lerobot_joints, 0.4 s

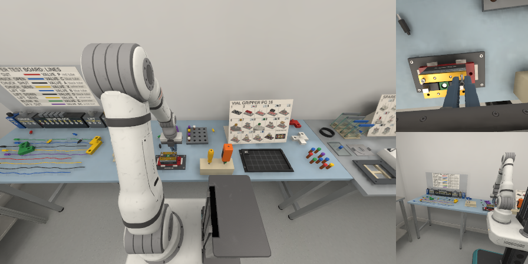R joints 89 21 129 -1 31 1, 63 -398 112, -1 0 -100, -100 -1 1, 8. Torso joints 525. Base. Head -90 46. Camera -77 69 738, 0 -70 -72, -100 0 0
{"j1.pos": 89.2, "j2.pos": 21.0, "j3.pos": 128.5, "j4.pos": -1.3, "j5.pos": 30.7, "j6.pos": 1.4, "grip.pos": 7, "t1.pos": 524.9, "forward.pos": 0.0, "left.pos": 0.0, "turn_left.pos": 0.0, "pan.pos": -90.0, "tilt.pos": 45.9}

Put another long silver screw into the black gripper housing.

{"j1.pos": 89.2, "j2.pos": 22.6, "j3.pos": 128.8, "j4.pos": -1.4, "j5.pos": 28.8, "j6.pos": 1.5, "grip.pos": 0, "t1.pos": 524.8, "forward.pos": 0.0, "left.pos": 0.0, "turn_left.pos": 0.0, "pan.pos": -89.9, "tilt.pos": 45.9}
